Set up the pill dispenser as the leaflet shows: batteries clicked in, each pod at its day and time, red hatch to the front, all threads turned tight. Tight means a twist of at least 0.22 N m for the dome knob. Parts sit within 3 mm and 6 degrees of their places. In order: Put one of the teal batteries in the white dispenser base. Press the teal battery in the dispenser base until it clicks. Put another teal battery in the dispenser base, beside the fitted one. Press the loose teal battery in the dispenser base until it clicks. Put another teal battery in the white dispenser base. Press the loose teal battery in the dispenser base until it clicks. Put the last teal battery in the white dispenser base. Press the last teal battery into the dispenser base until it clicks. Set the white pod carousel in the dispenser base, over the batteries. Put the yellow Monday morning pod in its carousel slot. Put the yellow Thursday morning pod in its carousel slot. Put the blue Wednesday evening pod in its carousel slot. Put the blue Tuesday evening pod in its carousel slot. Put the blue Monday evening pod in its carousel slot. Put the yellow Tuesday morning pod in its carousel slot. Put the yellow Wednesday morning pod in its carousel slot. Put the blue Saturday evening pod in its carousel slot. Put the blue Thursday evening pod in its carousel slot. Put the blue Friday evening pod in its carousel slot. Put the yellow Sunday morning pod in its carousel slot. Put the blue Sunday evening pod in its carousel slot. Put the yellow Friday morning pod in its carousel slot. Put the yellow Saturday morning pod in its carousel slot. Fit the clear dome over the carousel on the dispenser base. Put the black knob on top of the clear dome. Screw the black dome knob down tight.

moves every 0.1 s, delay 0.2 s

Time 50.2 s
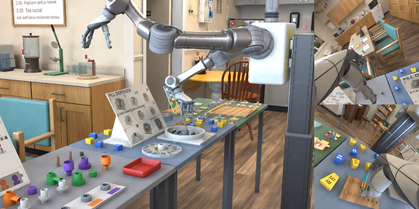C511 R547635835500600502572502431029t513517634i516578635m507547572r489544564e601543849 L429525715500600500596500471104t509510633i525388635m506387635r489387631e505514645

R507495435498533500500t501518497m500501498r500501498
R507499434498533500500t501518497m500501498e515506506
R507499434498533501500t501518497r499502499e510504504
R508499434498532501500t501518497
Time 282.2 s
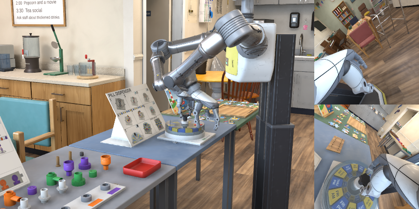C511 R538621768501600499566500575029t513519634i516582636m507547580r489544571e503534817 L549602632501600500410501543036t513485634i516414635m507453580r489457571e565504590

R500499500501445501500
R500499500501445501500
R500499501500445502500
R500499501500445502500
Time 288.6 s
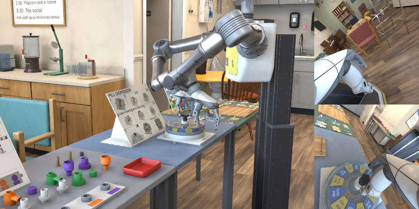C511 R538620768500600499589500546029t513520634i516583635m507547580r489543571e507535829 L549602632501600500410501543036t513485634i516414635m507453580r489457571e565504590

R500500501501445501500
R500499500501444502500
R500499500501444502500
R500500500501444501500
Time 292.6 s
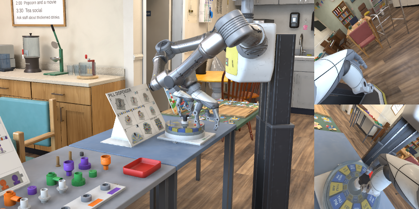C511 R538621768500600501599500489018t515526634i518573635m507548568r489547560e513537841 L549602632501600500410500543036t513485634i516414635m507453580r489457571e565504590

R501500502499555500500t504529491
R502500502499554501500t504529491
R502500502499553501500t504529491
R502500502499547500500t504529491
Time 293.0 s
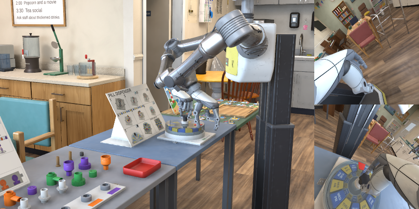C511 R537621768500600502561501421018t515527634i518574635m507548568r489547560e527536860 L549602632501600500410500543036t513485634i516414635m507453580r489457571e565504590

R502500502499538500500t504528491
R502500501499523500500
hold
hold
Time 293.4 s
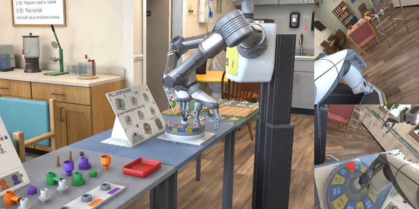C511 R537621768501600500501500400018t515527634i517574635m507548568r489547560e536532869 L549602632501600500410501543036t513485634i516414635m507453580r489457571e565504590

R502500501500500501500
hold
hold
R502499501t503522494i502478493
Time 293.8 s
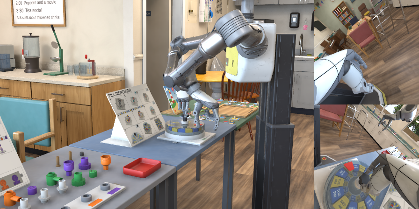C511 R537621768501600500499500400018t515527634i518574635m507548568r489547560e537532870 L549602632501600500410501543036t513485634i516414635m507453580r489457571e565504590

Rt501509498i500491498
R502498501t500499500i501500500e503504501
Ri501500500e504505502
Rt500499500i501500500
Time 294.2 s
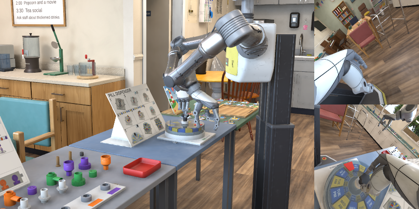C511 R537621768500600500499500400019t515527634i517575636m507548568r489547560e537532870 L549602632501600500410501543036t513485634i516414635m507453580r489457571e565504590

R502500500500497500500t500499500
R502501500500485500500t500497500i500501500
R501501500500471500500t499494500i500505500m500499503r500499503
R500500500500459500500i499507500m500499506r500499505
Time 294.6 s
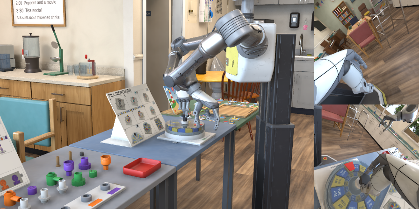C511 R538621768501600500508500400022t514525634i518577636m507548568r489547560e536532869 L549602632501600500410501543036t513485634i516414635m507453580r489457571e565504590

R501500501500451500500i499505499m500500506r500499506
R501500501500447500500i499501500m500500507r500499506
R501499500500446500500m500500506r500499505
R501499499500445500500m500499505r500498504
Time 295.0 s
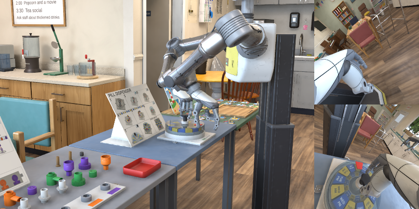C511 R538621769500600500569500428030t513519634i517583635m507548575r489545567e527535860 L549602632501600500410501543036t513485634i516414635m507453580r489457571e565504590

R501499500501445500500i500499500m500500503
R500499500501444500500r500499502
R500500501501444501500
R500500501501444501500
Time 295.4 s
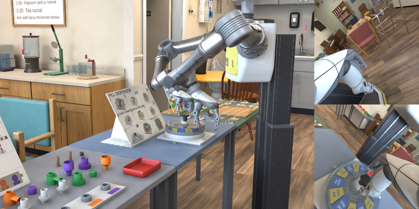C511 R538621768500600499600500500029t513519634i516582636m507547580r489543571e514537842 L549602632501600500410501543036t513485634i516414635m507453580r489457571e565504590

R500499501502445501500
R500499501502445501500e480491445
R500500500501445502500e482483441
R500500500500445502500
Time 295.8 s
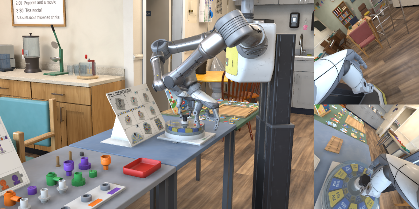C511 R538621769501600499576500566029t513519634i516582636m507547580r489543572e506536826 L549602632501600500410501543036t513485634i516414635m507453580r489457571e565504590

R500499501500445501500
R500499501501445501500e494485452
R500500500501444501500
R500499500500444501500
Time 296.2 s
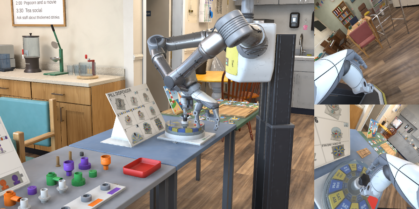C511 R537621769501600499505501600029t513519634i516582636m507547580r489543572e500530805 L549602631501600500410501543036t513485634i516414635m507453580r489457571e565504590

R501499499499445501500
R501499499499452501500
R501499500500461501500
R501499500500476501500
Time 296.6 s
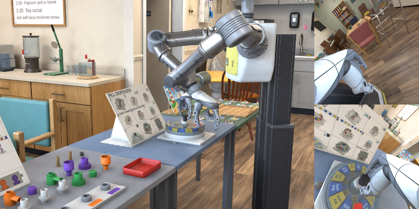C511 R537621768501600500431501573029t513519634i516582636m507547580r489543572e499523787 L549602632501600500410501543036t513485634i516414635m507453580r489457571e565504590

hold
hold
Rt500501500i500498500
R501499500t501505500i500494500
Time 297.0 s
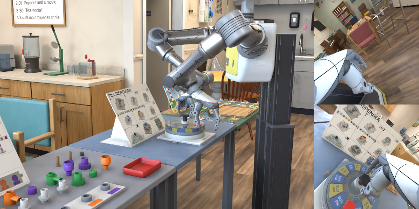C511 R537621768500600500414500550029t513519634i516582636m507547580r489543572e500520780 L549602632501600500410501543036t513485634i516414635m507453580r489457571e565504590

R501499500499500501500t501508500i500491500
Rt502510500i500494500
Rt501504500i500494500
R501500501500503500500t500504499i500493498
R501501502500515500500t501514496i502483495m500500497r500500497e499503508
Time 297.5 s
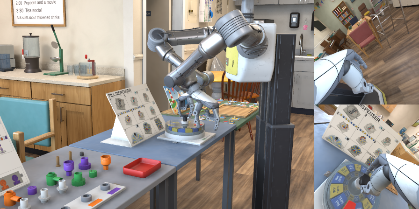C511 R537621768500600499414500550021t514524634i516575636m507547580r489543572e500520779 L549602632501600500410500543036t513485634i516414635m507453580r489457571e565504590

R501501502500529500500t502525493i504474491
R501500501500542500500t502528491i504472490m500500496r500500497
R501500501500551500500t503528491i504472490m500500497r500500497
R501500501499554500500t503528491m500500497r500500497
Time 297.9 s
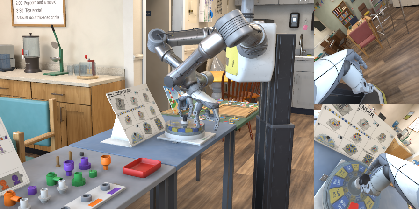C511 R537621768499600500426500568019t514525634i517573635m507547578r489544569e499522783 L549602632501600500410500543036t513485634i516414635m507453580r489457571e565504590

R501500502499555500500t502527491m500500497r500500497e502513542
R501500501499555500500t502527492m500500497r500500497
R501500501499555500500t502528491m500500497r500501497
R501500501499555499500t502527492m500500497r500501497
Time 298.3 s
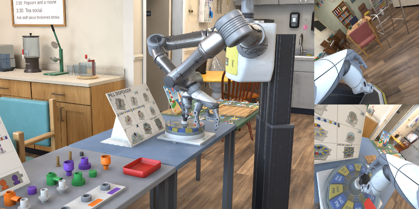C511 R537621768499600500505500600018t515526634i517573635m507547574r489544565e500530803 L549602632501600500410500543036t513485634i516414635m507453580r489457571e565504590

R501500501499555499500t502527492m500500497r500501497
R501500501499555500500t502527492m500500497r500501498
R501500501499555501500t502527491m500501498e518504552
R501500501499555500500t502527491m500501498r499502499
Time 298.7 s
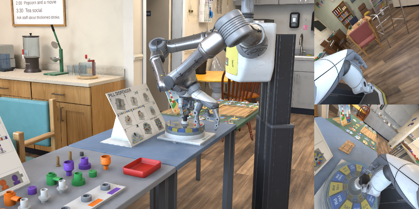C511 R537621768500600501569499572018t515526634i517573635m507547570r489545562e503534818 L549602632501600500410500543036t513485634i516414635m507453580r489457571e565504590

R501500501499555500500t502527491
R501500501499554500500t502527492
R501500501499555501500t502527492
R501500501499555501500t502527492
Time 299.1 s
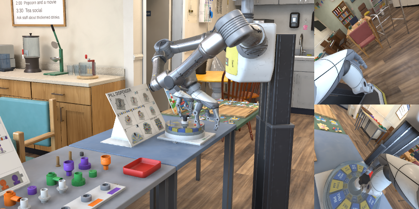C511 R538621768500600502599500489018t515526634i517573635m507548568r489547560e516537845 L549602632501600500410500543036t513485634i516414635m507453580r489457571e565504590

R501500501499555501500t502527492
R501500501499554501500t503527492
R501500501499552501500t503527492e523484527
R501500501499546501500t503527492
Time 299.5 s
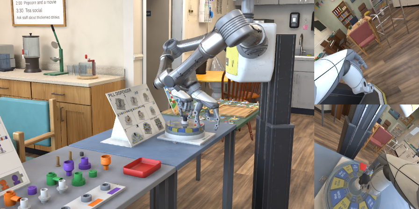C511 R538621768501600502560501420018t515526634i517573635m507548567r488547560e529534863 L549602632501600500410500543036t513485634i516414635m507453580r489457571e565504590

R502500501499537501500t503527492e519502516
R502499501499523501500t503527492
Rt503528491
R501500501t503527492
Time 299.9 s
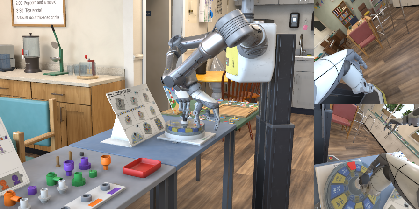C511 R538621768501600501507501400018t515526634i517573635m507548567r488547560e535532868 L549602632501600500410500543036t513485634i516414635m507453580r489457571e565504590

Rt503527492
Rt502522494i502477493
R501499501t501509498i501491498
Rt500499500i500501500
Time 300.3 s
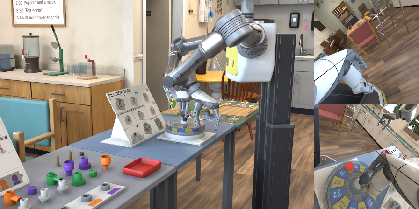C511 R538621768501600500498500400018t515526634i517573635m507548567r488547560e537533870 L549602632501600500410501543036t513485634i516414635m507453580r489457571e565504590

R501498501
Rt500499500
Rt500499500i500499500
R502500500500498500500t500497500i501501500
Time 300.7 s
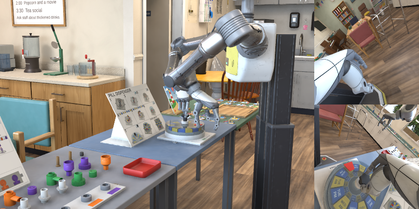C511 R537621768501600500499500400021t514525634i517577636m507548567r488547560e538533870 L549602632501600500410501543036t513485634i516414635m507453580r489457571e565504590

R502500500500487500500t499494500i500505500m500499503r500499503
R502501500500473500500t499495500i500507499m500498507r500499505
R500501500500460500500i499504499m500498508r500499506
R500500500500453500500i499501500m500499508r500499506
